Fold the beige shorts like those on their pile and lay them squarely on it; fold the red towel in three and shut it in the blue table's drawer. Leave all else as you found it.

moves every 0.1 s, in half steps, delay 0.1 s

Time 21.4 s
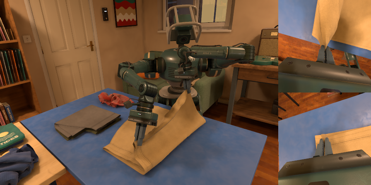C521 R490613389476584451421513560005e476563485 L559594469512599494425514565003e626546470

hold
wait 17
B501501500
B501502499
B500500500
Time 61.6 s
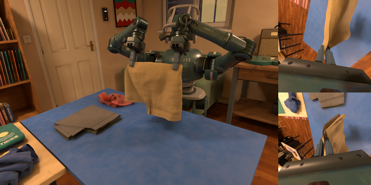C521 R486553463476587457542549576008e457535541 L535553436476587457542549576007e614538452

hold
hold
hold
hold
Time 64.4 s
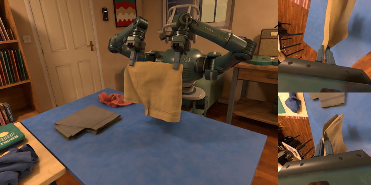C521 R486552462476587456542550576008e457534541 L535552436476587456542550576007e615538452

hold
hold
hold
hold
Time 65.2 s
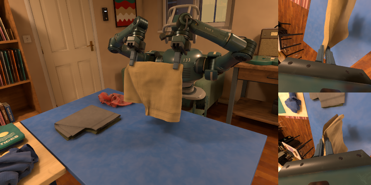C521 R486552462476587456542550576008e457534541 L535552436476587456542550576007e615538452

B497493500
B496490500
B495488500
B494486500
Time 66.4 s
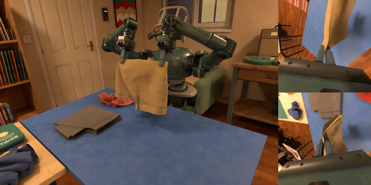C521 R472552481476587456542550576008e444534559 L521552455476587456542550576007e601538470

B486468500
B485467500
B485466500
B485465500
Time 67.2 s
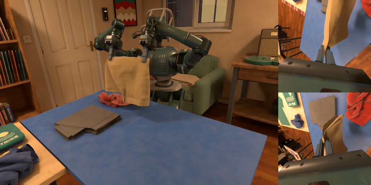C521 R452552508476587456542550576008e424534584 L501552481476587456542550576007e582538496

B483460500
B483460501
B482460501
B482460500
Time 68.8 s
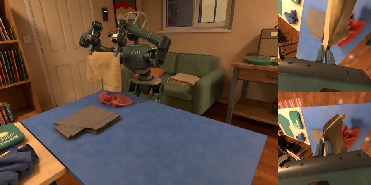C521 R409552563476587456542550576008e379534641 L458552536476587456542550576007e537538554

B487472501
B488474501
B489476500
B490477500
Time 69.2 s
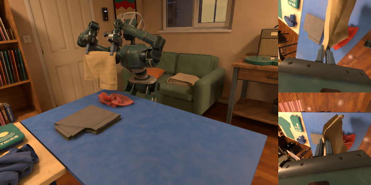C521 R400552575476587456542550576008e371534652 L449552548476587456542550576007e529538565

B491479500
B492482500
B493484500
B494486500
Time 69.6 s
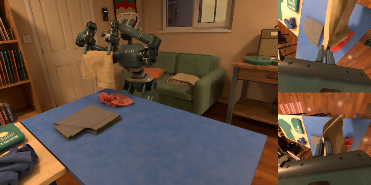C521 R394552582477587456542550576008e365534660 L443552555476587456542550576007e523538572

B495488500
B496491500
B497493500
B498495500
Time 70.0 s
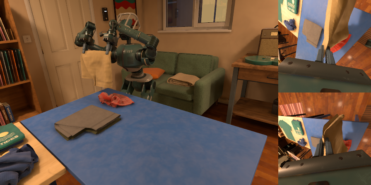C521 R390552587477587456542550576008e361534664 L439552560476587456542550576007e519538577

hold
B500499501
B500497504
B499494508
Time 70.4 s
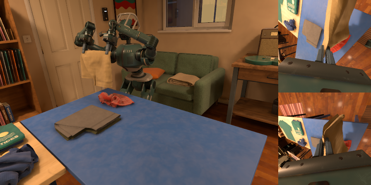C521 R390552587477587456542550576008e360534665 L439552561477587456541550576007e518538578

B499492512
B499489515
B498486519
B498484522
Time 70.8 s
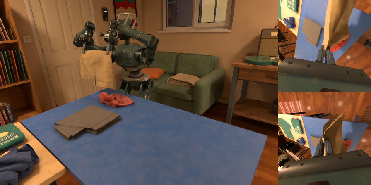C521 R390552586478587455539550577008e358534663 L440552561478587455539550578007e519538582

B498482525
B498479529
B498477532
B498475535
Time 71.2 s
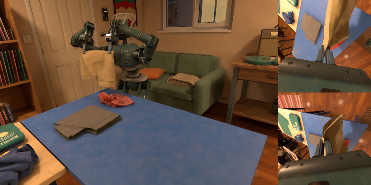C521 R392552585481587454533550580008e354534659 L443552564481587454533550580007e520538590

B497473537
B497471540
B497469543
B497467545
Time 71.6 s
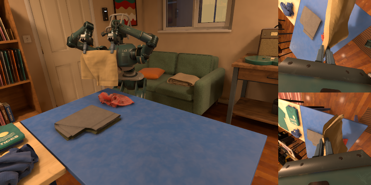C521 R393552582487587452524550583008e347534652 L447552567487587452524550583007e521538602

B497466547
B498465549
B498463551
B497462552
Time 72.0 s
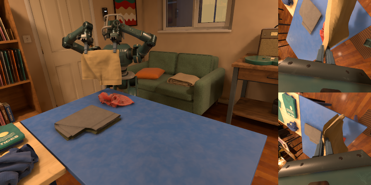C521 R397552579495587450510550586008e341534642 L452552573494587450510550586007e520538617

B497462553
B497461554
B497460555
R498500501500498500500 B497460555
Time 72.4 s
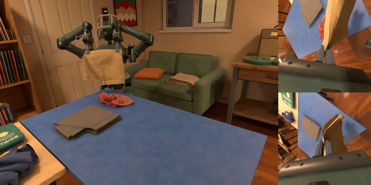C521 R400552577502587450498550587008e335534630 L456552579502587450498550587007e515538634

B497460555
B497460555
B497461555
B497461555
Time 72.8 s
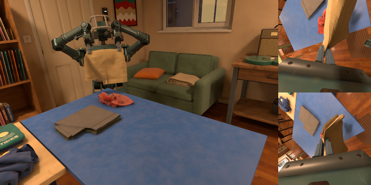C521 R404552575511587451483550585008e331534616 L458552586510587451483550585007e508538651

B497461553
B497462552
B497463552
B497464550
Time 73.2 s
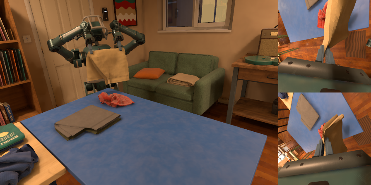C521 R408552574519587454467550580008e329534603 L460552595519587454468550581007e499538666

B497465548
B497466546
B497468544
B498470542
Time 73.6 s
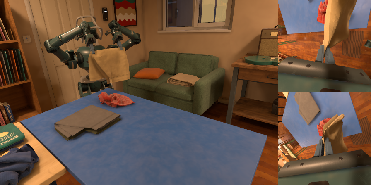C521 R412552574525587457457550576008e330534590 L460552601525587456458550576007e488538678

B498472539
B498474536
B497476534
B497478531
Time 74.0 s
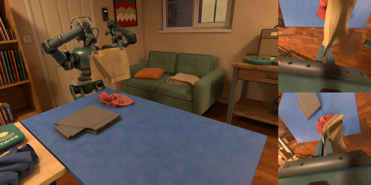C521 R415552574531587461448550569008e332534580 L460552607530587460448550569007e478538686

B498480527
B499482524
B499485521
B498488517
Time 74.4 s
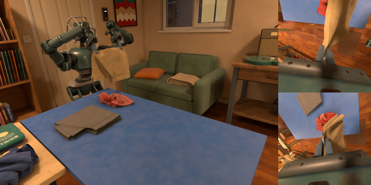C521 R418552574534587463442550565008e334534573 L459552611533587463443550565007e471538691

B498491513
B499493510
B500495506
B500498503
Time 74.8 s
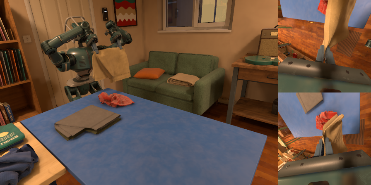C521 R419552574535587465440550562008e335534570 L459552613535587464440550563007e467538694

B500498501
B501496500
B501492501
B501489501
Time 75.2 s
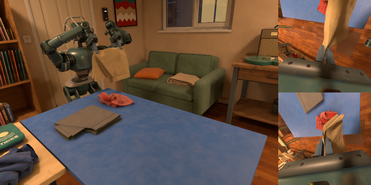C521 R418552573535587465440550562008e335535569 L458552612535587464440550563007e466538693

B502485502
B503482502
B503479503
B503476503
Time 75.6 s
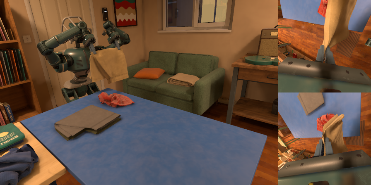C521 R415552568535587465439550562008e331534564 L454552607535587464440550562007e462538689

B503474503
B504471503
B504469504
B504467505
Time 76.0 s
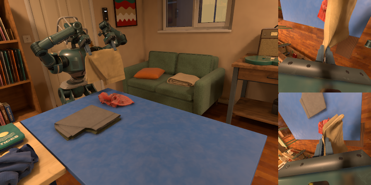C521 R408552559536587465439550561008e326534555 L448552599535587465439550562007e455538681

B505465505
B505464504
B505463504
B505462505
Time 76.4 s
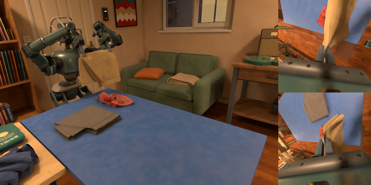C521 R400553548536587466438550561008e318534543 L439552588536587465438550561007e446538671

B505461505
B505461505
B505461505
B505462504
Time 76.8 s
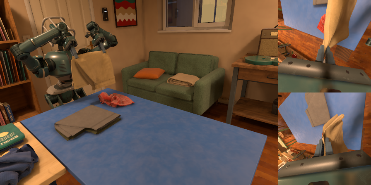C521 R392552535537587466437550560008e309534529 L430552576536587466437550560007e435538659

B505463504
B505463505
B505464505
B505466504
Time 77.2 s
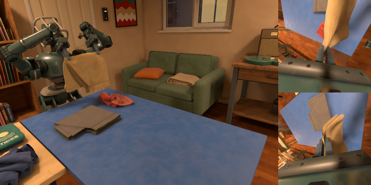C521 R384552523537587467436550559008e301535515 L421552564537587466437550559007e425538647

B504468504
B504470504
B504472503
B503475503
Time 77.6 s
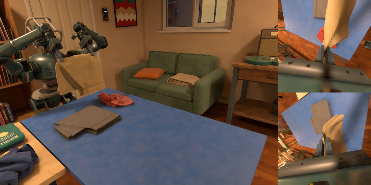C521 R377552512538587467435550558008e295535503 L414552554537587467436550558007e417538636

B503478503
B503481502
B502484502
B501487502
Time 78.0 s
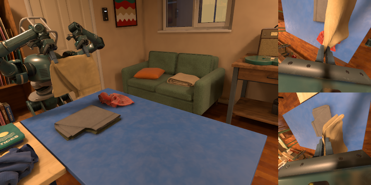C521 R372552505538587468435550557008e290535495 L409552547537587467435550558007e411538629

B501490501
B501493501
hold
hold
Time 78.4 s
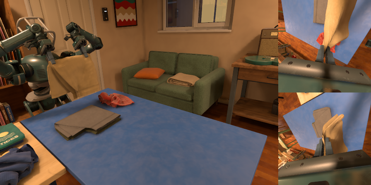C521 R371553502538587468435550557008e288535491 L407552544538587467435550558007e408538626

hold
hold
hold
R500500500
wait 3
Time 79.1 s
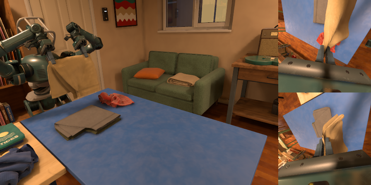C521 R371553502538587468435550557008e288535491 L407552544538587467435550558007e408538626

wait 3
B501500500
B509500500
B523499499
L503502497 B538499499
B549499499
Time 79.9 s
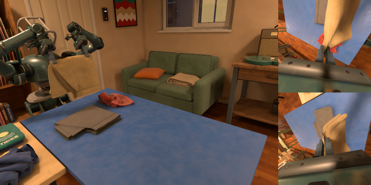C521 R375552498538587467435550557008e291535488 L412552540538586467435550557007e411538623

B554498498
B552498498
B544499499
B530499499
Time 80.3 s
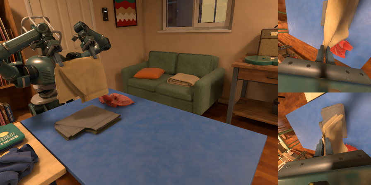C521 R391553482538587468435550558008e306535473 L428553523537587467435550558007e428538607

B514499500
hold
hold
hold
